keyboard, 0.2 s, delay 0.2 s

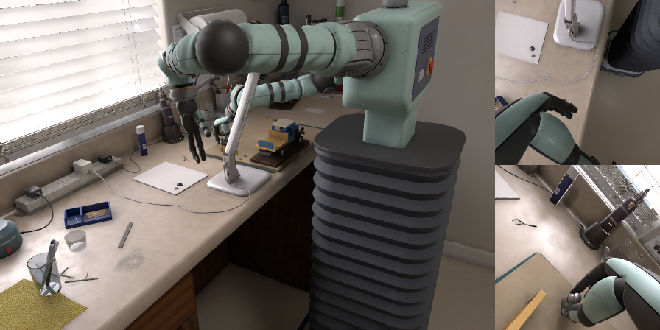R -113 584 1428, 0 100 0, -82 0 57, 5, tips 13 26 104, 13 52 105, 6 36 63. L -115 381 908, 39 57 -72, 27 -82 -50, 81, tips 13 10 103, 18 -89 104, 3 -90 105. Base. Camera 612, -2 43 90, 100 4 0

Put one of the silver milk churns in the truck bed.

R> d1 r4 x5 index -1 -1 -1 middle 0 0 -3
